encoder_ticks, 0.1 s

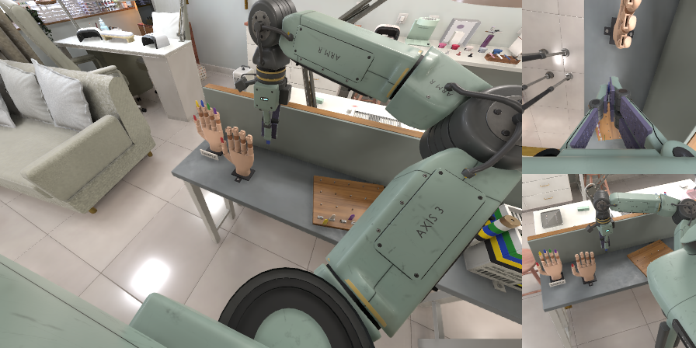R joints 36 115 -74 103 -62 99 -19, 642 161 243, -1 0 -100, 100 2 -1, 1. Torso joints 619. Base. Camera 229 27 565, 62 23 -75, 35 -93 0
2463,3353,1209,3218,1347,3176,1831,1,619,0,0,2048

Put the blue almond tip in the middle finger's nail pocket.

2340,3364,1198,3112,1333,3210,1901,0,618,0,0,2048
